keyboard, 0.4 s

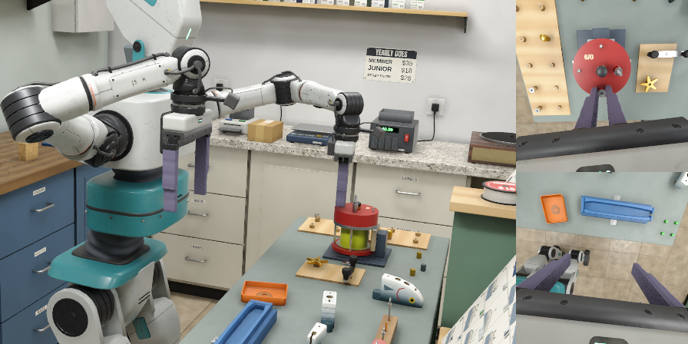R -120 383 1358, 0 100 0, -33 0 -94, 128. L 248 511 1852, 0 100 0, -18 0 -98, 16. Base. Camera 654, 1 23 97, 100 -5 0

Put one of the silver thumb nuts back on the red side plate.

L> e20 z15
